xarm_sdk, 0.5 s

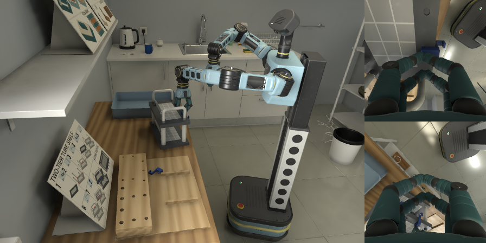R 423 -55 262, 1 0 -100, -94 33 -1, 0, tips 19 -7 128, 19 2 125, -19 5 127, -19 -5 126. L 550 207 192, -6 13 -99, -87 -49 -1, 0, tips 18 1 127, 19 -8 129, -19 -5 129, -19 5 129. Base. Camera 318 1491 859, 16 -86 -49, -98 -19 2
right.set_servo_cartesian([423.2, -55.4, 262.0, -179.7, 0.2, -109.3])
right.set_gripper_position(0)
right.move_thumb(18.6, -6.9, 127.7)
right.move_index(18.6, 2.3, 125.5)
right.move_middle(-18.6, 4.6, 126.7)
right.move_ring(-18.6, -5.0, 126.4)
left.set_servo_cartesian([549.6, 207.5, 191.8, -179.4, 7.9, -60.6])
left.set_gripper_position(0)
left.move_thumb(18.3, 1.1, 126.9)
left.move_index(18.6, -7.8, 129.2)
left.move_middle(-18.6, -4.7, 129.0)
left.move_ring(-18.6, 4.5, 128.9)
base.move(0.0, 0.0, 0.0)

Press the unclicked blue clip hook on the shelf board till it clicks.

right.set_servo_cartesian([426.6, -55.2, 260.8, -179.8, 0.2, -109.3])
right.set_gripper_position(46)
right.move_thumb(18.6, -12.8, 130.0)
right.move_index(18.6, 9.7, 128.7)
right.move_middle(-18.6, 11.1, 128.8)
right.move_ring(-18.6, -11.6, 128.6)
left.set_servo_cartesian([550.2, 207.6, 192.0, -180.0, 9.1, -60.7])
left.move_thumb(18.3, -17.4, 114.1)
left.move_index(18.6, 27.9, 101.3)
left.move_middle(-18.6, 30.3, 99.3)
left.move_ring(-18.6, -30.5, 99.3)
base.move(0.2, 0.2, 0.0)
